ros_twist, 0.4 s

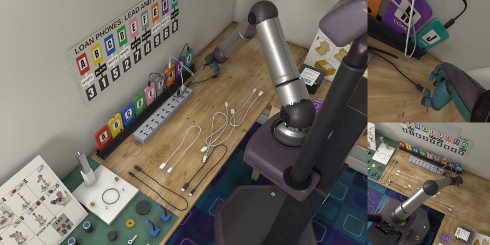R 609 -237 53, -8 -27 -96, 96 -28 0, 14, tips 17 26 106, 17 68 108, 6 43 74, -10 40 66, -22 39 60. Base. Camera -175 811 1168, 45 -47 -76, -72 -69 0

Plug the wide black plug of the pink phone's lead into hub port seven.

twist: {linear: {x: 0.000, y: -0.003, z: -0.003}, angular: {x: 0.01, y: 0.00, z: 0.00}}
gripper: {position: 0.014}
thumb: {thumb_x: 0.000, thumb_y: 0.000, thumb_z: 0.000}
index: {index_x: 0.000, index_y: 0.000, index_z: 0.000}
middle: {middle_x: 0.000, middle_y: 0.000, middle_z: 0.000}
ring: {ring_x: 0.000, ring_y: 0.000, ring_z: 0.000}
little: {little_x: 0.000, little_y: 0.000, little_z: 0.000}
cmd_vel: {linear: {x: 0.000, y: 0.000}, angular: {z: 0.000}}
